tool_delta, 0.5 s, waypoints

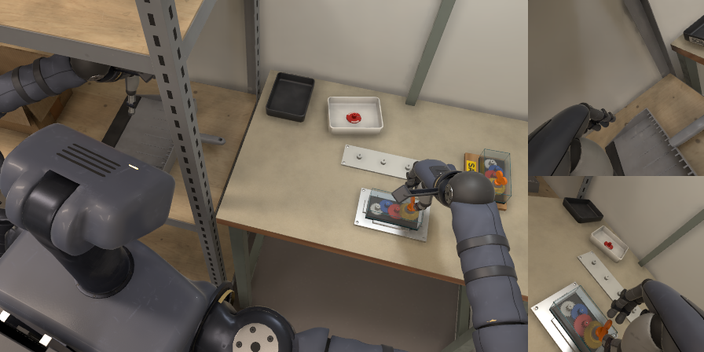R 308 887 501, 0 100 0, -4 0 100, 21, tips 15 29 124, 23 65 126, 6 65 125, -10 40 66, -22 40 59. L -289 882 784, 0 100 0, -28 0 -96, 96, tips 15 12 123, 21 -106 124, 4 -106 125, -12 -107 122, -28 -104 102. Camera 982, 0 85 53, 100 0 0

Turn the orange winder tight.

R498499500500500390501t500500500i500500500m500501500r500500500l500499501 L501500500500500500500
